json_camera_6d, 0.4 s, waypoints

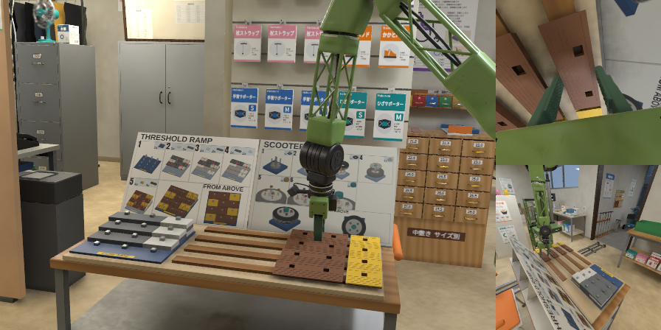R 199 201 1384, 3 92 38, 23 -38 90, 56. Base. Camera 478, 3 -98 -19
{"arm": {"position": [0.199, 0.201, 1.384], "rotation": [-0.972, -0.067, 0.226, 0.234, -0.377, 0.896], "gripper": 0.056}, "base": [0.000, 0.000, 0.000]}

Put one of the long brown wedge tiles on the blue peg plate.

{"arm": {"position": [0.196, 0.171, 1.379], "rotation": [-0.972, -0.067, 0.226, 0.234, -0.378, 0.896], "gripper": 0.047}, "base": [0.000, 0.000, 0.000]}
